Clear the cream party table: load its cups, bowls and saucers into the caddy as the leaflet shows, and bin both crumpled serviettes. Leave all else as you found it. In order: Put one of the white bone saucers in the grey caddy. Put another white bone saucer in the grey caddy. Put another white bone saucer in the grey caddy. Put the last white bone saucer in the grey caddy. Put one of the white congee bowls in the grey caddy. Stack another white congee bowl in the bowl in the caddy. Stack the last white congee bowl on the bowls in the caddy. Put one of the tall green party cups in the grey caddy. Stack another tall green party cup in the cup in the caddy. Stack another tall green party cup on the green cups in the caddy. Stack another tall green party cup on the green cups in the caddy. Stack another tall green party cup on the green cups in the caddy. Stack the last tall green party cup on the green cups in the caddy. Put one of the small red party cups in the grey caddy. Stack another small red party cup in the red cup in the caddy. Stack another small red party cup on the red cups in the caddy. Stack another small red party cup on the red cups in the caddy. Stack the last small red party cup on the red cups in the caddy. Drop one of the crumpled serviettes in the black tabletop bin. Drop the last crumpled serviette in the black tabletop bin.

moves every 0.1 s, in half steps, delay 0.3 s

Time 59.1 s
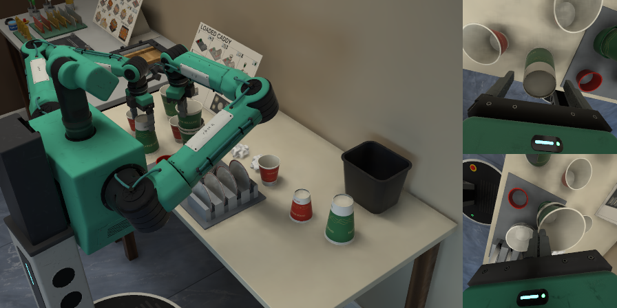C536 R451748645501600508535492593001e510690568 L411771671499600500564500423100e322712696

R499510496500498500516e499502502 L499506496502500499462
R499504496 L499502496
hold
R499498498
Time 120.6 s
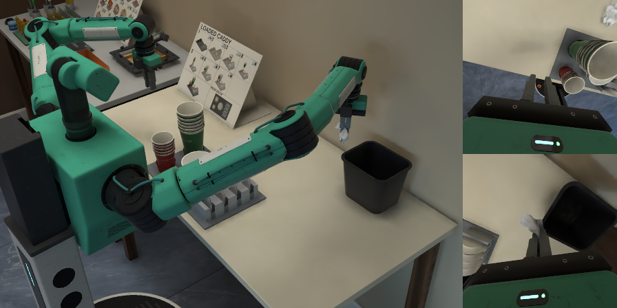C536 R584743602499600500596501473002e530689524 L422734674500600500564500423018e332691694

R545534474499502498500
R516532490
R499518498
hold
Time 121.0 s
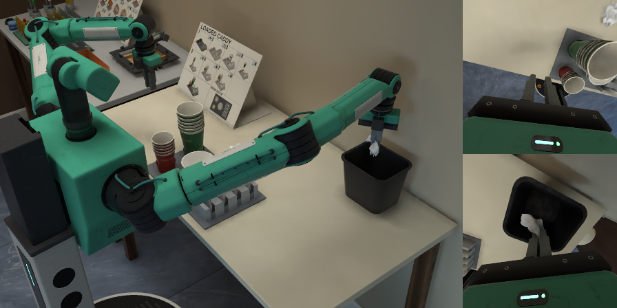C536 R601749593499600500595501468002e532696528 L422734674500600500564500423018e332691694

hold
hold
hold
hold
hold
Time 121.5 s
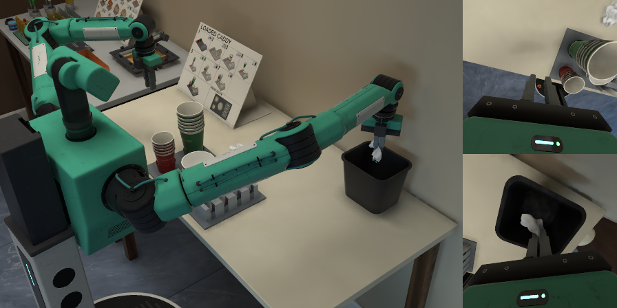C536 R601752592500600500595500468002e532697528 L422734674500600500564500423018e332691694

hold
R496500499
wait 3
R501506502
R500522506
R500548506
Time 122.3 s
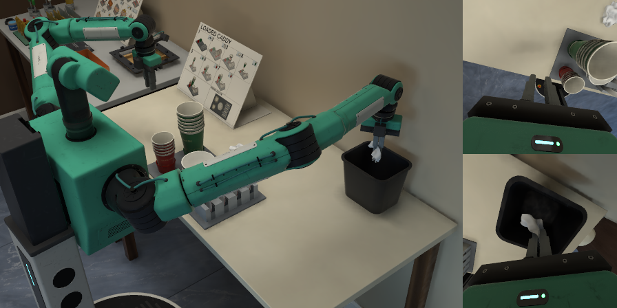C536 R601752593500600500595500468002e532697528 L422734674500600500564500423018e332691694

R499568502
R498578499
R497574497
R499554496
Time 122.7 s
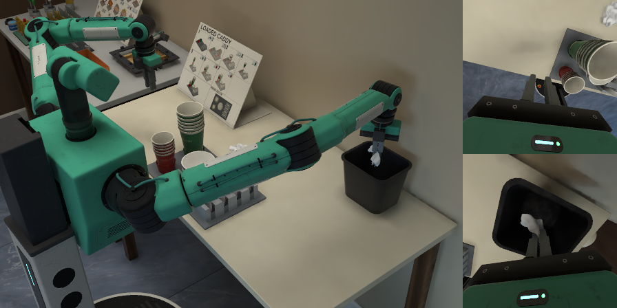C536 R601762594500600500595500468002e533702529 L422734674500600500564500423018e332691694

R498532499500500500540
R498514499500500500540
R498502499500500500540
R498498499502502499530
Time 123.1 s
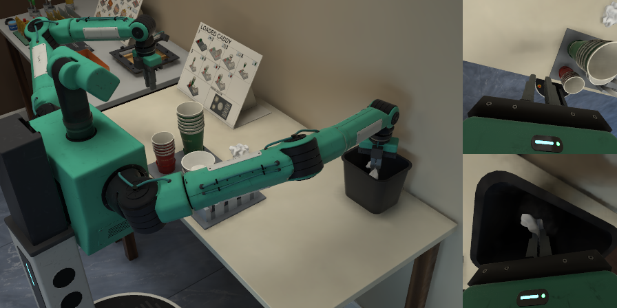C536 R601774594500600500595500468009e534707529 L422734674500600500564500423018e332691694

hold
R499498498500500500500
hold
R498498499
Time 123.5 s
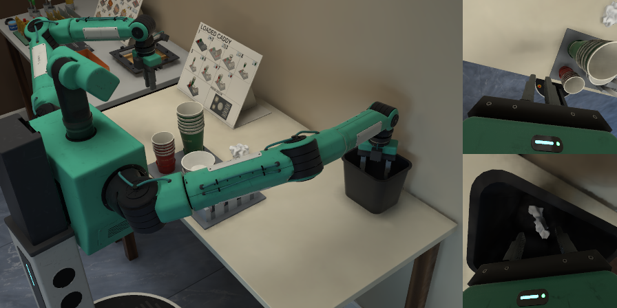C536 R601775594500600500594500467060e535708528 L422734674500600500564500423018e332691694

R497494497
R497482497
R498464499
R498434499
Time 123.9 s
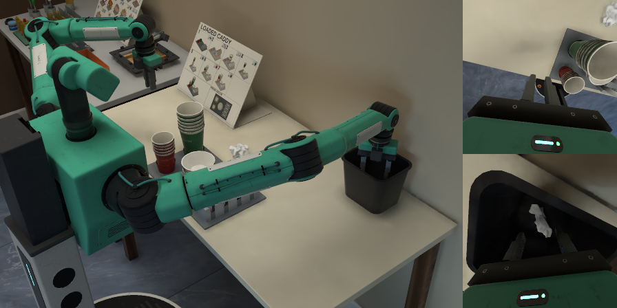C536 R601775594500600500595500468060e534708529 L422734674500600500564500423018e332691694

R494408502e487462514
R476404510e486452510
R454418522500498500507e486452504
R426438540
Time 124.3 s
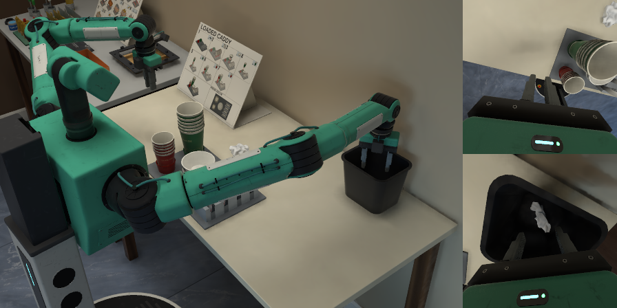C536 R601762594500600500595500468060e533701529 L422734674500600500564500423018e332691694

R403452556500498500510
R389466564500496500500
R385478565500494500509
R385488565500494500500
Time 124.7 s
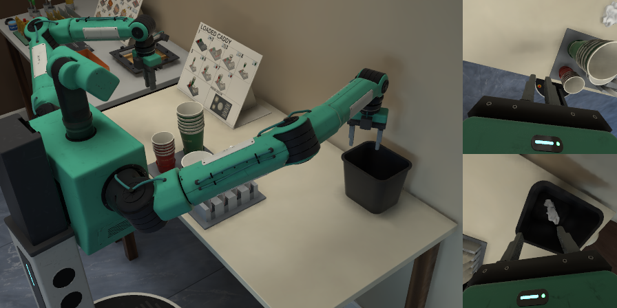C536 R586748603500600500595500469076e530690527 L422734674500600500564500423018e332691694

R385494565500494500509e482476534
R385496565e478476541
R385498565501496502509e477482547
R385500565501494502500e476488552
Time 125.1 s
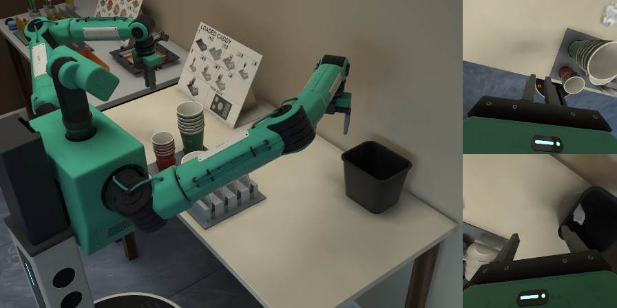C536 R562745618501600500596499473094e527684530 L422734674500600500564500423018e332691694

R385506565501494502507e475490556
R387514565500494500500
R388524562502494499500
R392538561
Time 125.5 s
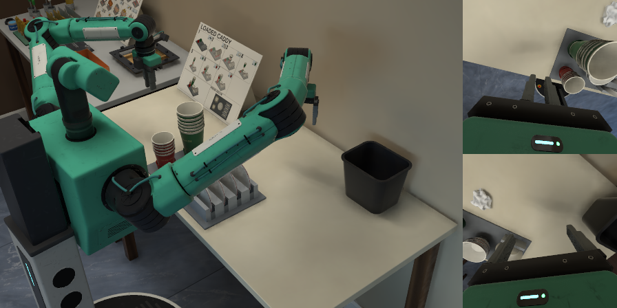C536 R537746632500600500597500476110e521679540 L422734674500600500564500423018e332691694

R395548558501496502500
R403562554501494502500e467524573
R410574550
R424578542502498499500 L499498496
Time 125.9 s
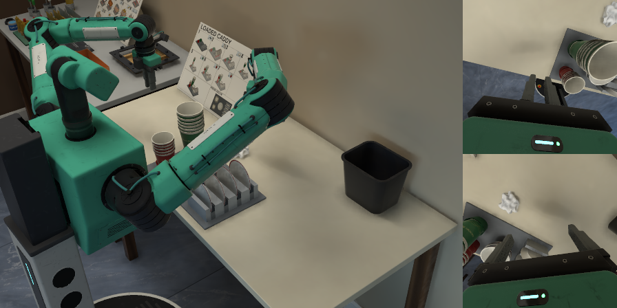C536 R513753647500600500598500480110e516681554 L422734674500600500564500423018e332691694

R440576532502498499500
R463560518
R485540506
R498518499
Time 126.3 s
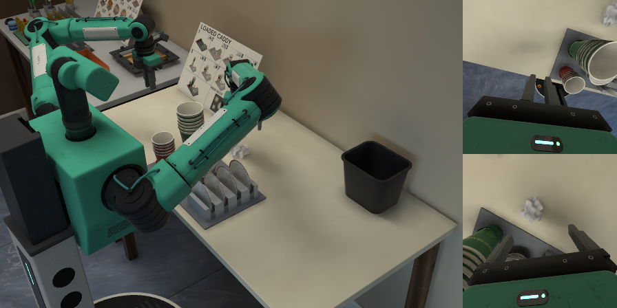C536 R496770657501600500598499482110e509687567 L422734674500600500564500423018e332691694

hold
hold
hold
R499498498
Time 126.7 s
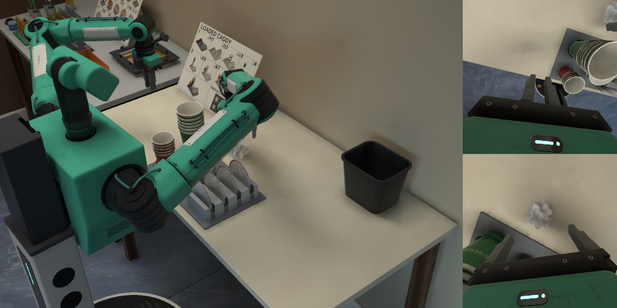C536 R494776658500600500598500482110e509690570 L422734674500600500564500423018e332691694

hold
R501498498
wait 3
R504504507
R508514516
R508536516
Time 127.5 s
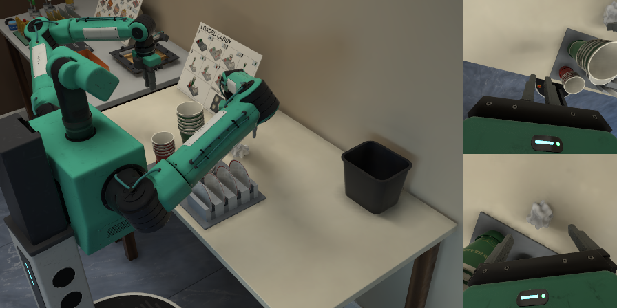C536 R494776658500600500598500482110e509690570 L422734674500600500564500423018e332691694

R507554511
R503556505
R500550500500500500500
R499540496
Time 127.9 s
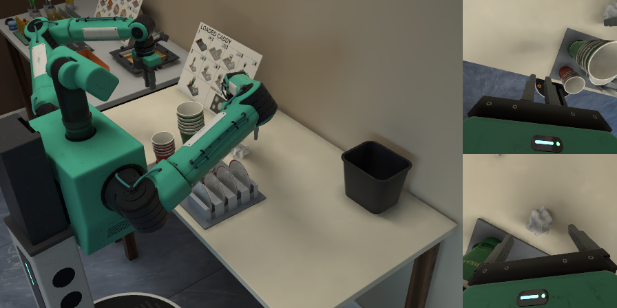C536 R496784661500600500598500482110e508697573 L422734674500600500564500423018e332691694

R499530496
R499516498
R499504498500500500460
R501500498500500500460
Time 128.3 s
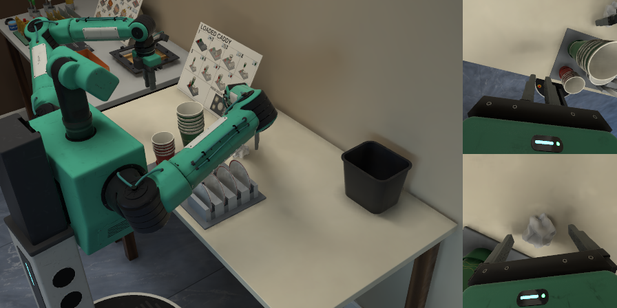C536 R496793662500600500598500482110e508702575 L422734674500600500564500423018e332691694

R499500498500500500460
R499500498502500499460
R499500498502500499490
R501500496500500500490
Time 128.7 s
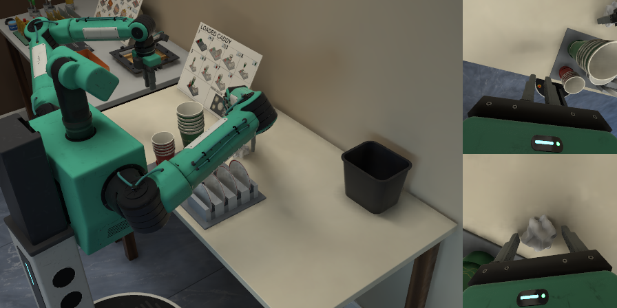C536 R496794662500600500598500482066e508703576 L422734674500600500564500423018e332691694

R499500496500500500490
R499500498500500500460
R499498498500500500490
R499490498500500500490
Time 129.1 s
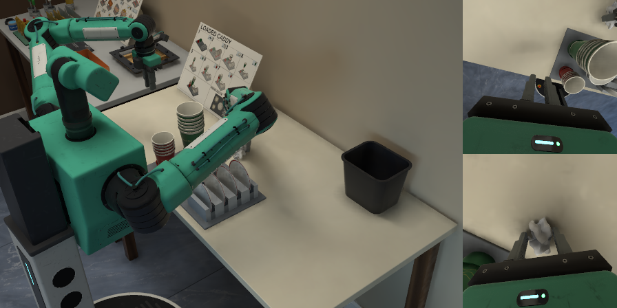C536 R496795662500600500598500482036e509703575 L422734674500600500564500423018e332691694

R499480496500500500490
R503466495500500500491e497480497
R508454492500500500493
R521440484
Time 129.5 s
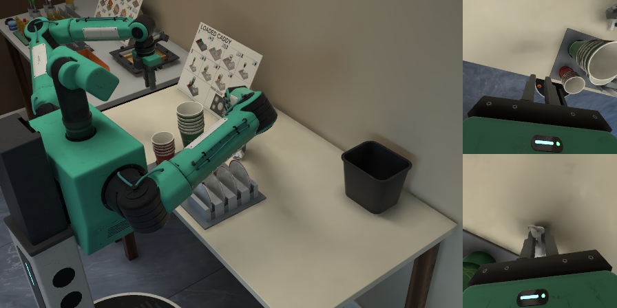C536 R496793662500600500598500482013e508702575 L422734674500600500564500423018e332691694

R537428474500500500495
R554410463500502500500
R566396454
R573396448501504502500
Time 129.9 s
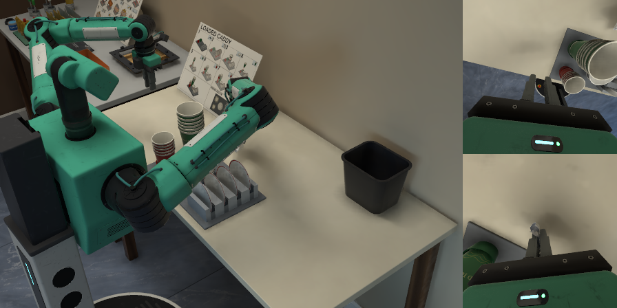C536 R501781659500600500598500482002e510695570 L422734674500600500564500423018e332691694

R581402446500506500500
R590414441500506500500e520468441
R597424435500506500500e519474439
R602440430e524488442
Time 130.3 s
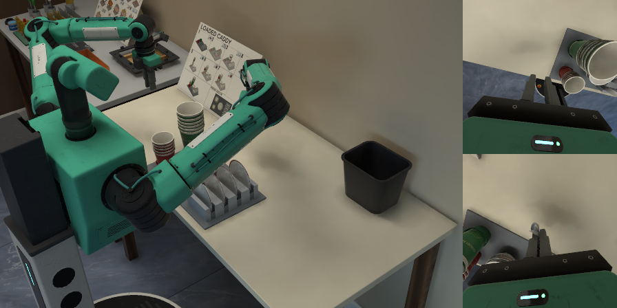C536 R517759649500600500598500479002e516685556 L422734674500600500564500423018e332691694

R607452427498504501500e525498446
R613466425500506500500e524506450
R615476425499506498500e523512455
R615488425499506498500e523518461
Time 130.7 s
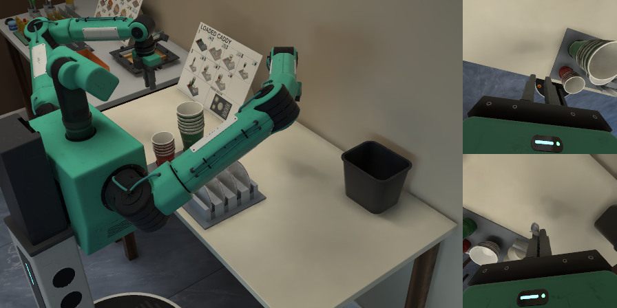C536 R539746634500600500597500476002e521680542 L422734674500600500564500423018e332691694

R615496425500506500500e521522470
R616500422500506500500
R614502423
R615508425499504498500
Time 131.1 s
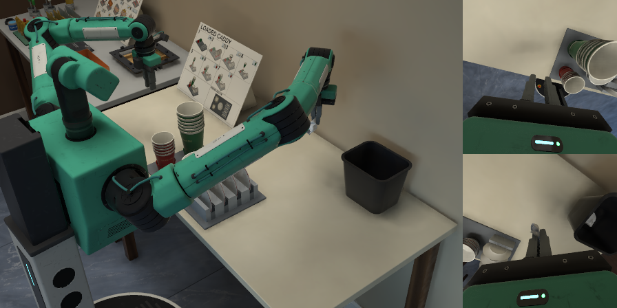C536 R564742618500600500596500472002e526683532 L422734674500600500564500423018e331691694

R613512425499504498500
R600520433499504498500
R582528443
R549532467
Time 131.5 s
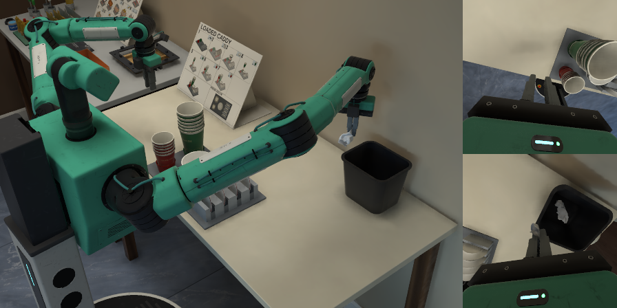C536 R589744602500600500595500469002e530691528 L422734674500600500564500423018e331691694

R519532487
R501520498
hold
hold
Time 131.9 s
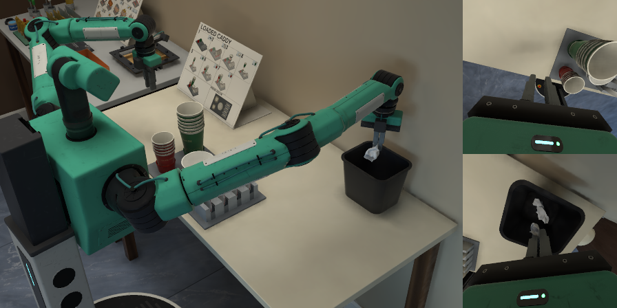C536 R601751594500600500595500468002e532697530 L422734674500600500564500423018e331691694

R498498499
R498500499
R498510499
R496524499
R496546499
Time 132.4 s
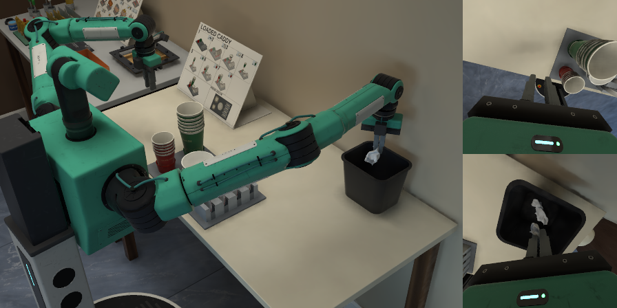C536 R601752594500600500595500468002e532698530 L422734674500600500564500423018e331691694

R498566499
R499576498e506534509
R498574499e504532509
R498554499
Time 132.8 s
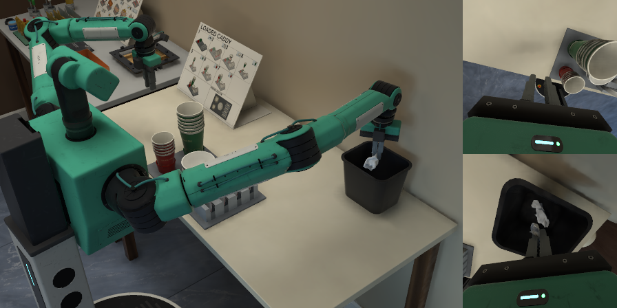C536 R601762594500600500595500468002e533702529 L422734674500600500564500423018e331691694

R497532497500500500540
R497512497500500500540
R498502499500500500540
R498498499500500500534
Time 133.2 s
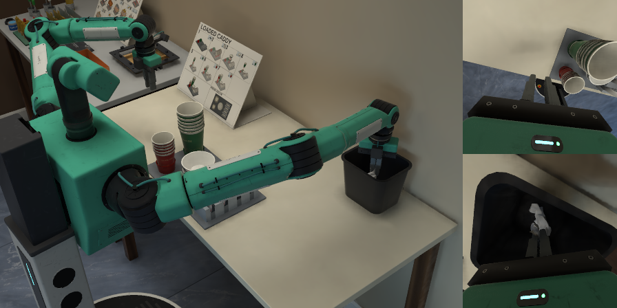C536 R601774594500600500595500468005e534707529 L422734674500600500564500423018e331691694

hold
hold
hold
hold
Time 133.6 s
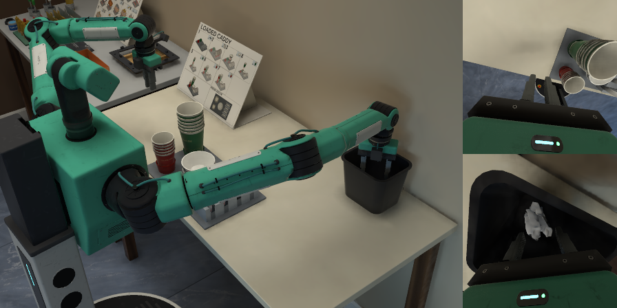C536 R601775594500600500595500468060e534707529 L422734674500600500564500423018e331691694

R499496498
R499480498
R498458499
R497422497
R492396494
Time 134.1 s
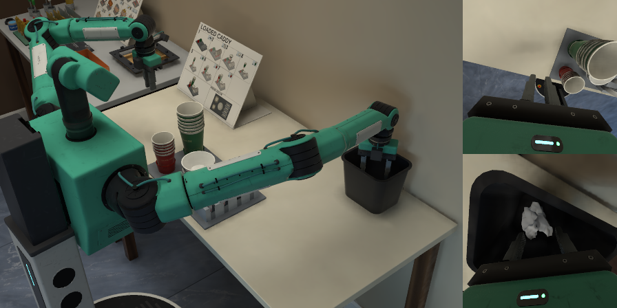C536 R601774594500600499595500468060e534706529 L422734674500600500564500423018e331691694

R471402483
R447426470
R422460454e493446403
R408486448e497468393
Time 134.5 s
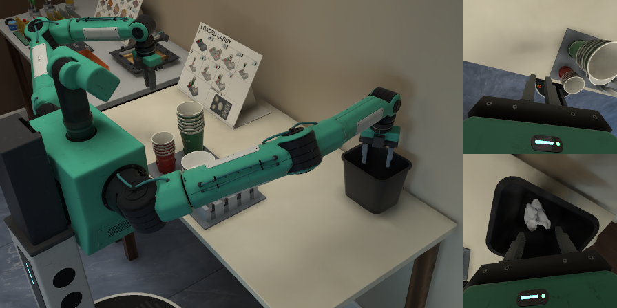C536 R600757594500600500595500468060e533697526 L422734674500600500564500423018e331691694

R422496454e500496411
R449500472
R474500488501500502500
hold
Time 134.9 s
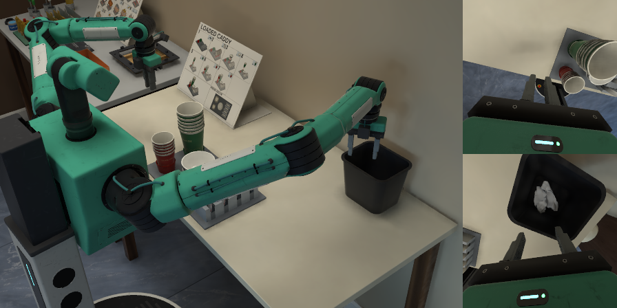C536 R584750584501600500595499468060e532689504 L422734674500600500564500423018e331691694

hold
R497500497
hold
hold
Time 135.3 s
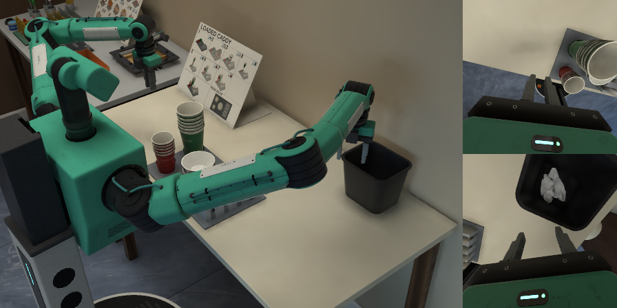C536 R579750582500600500595500468060e532690501 L422734674500600500564500423018e332691694

hold
hold
hold
hold
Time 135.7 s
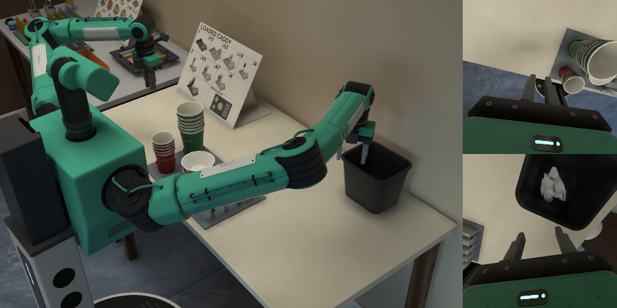C536 R579750582500600500595500468060e532690501 L422734674500600500564500423018e332691694

hold
hold
hold
hold
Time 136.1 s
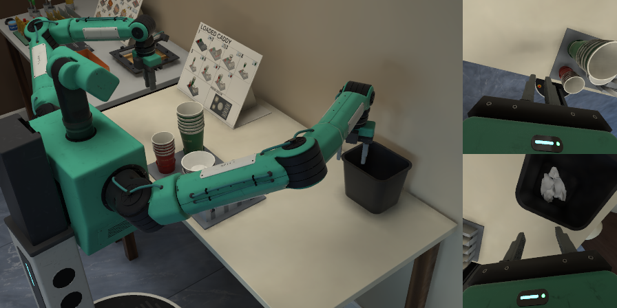C536 R579750582500600500595500468060e532690501 L422734674500600500564500423018e332691694

hold
hold
hold
hold
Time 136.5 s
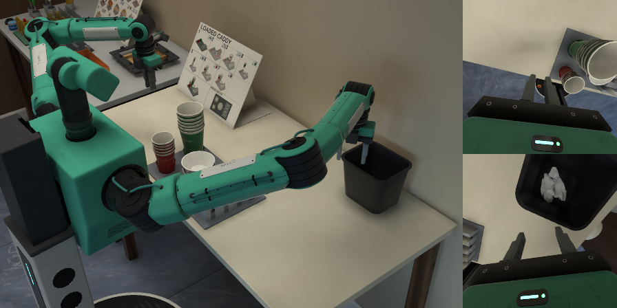C536 R579750582500600500595500468060e532690501 L422734674500600500564500423018e332691694

done
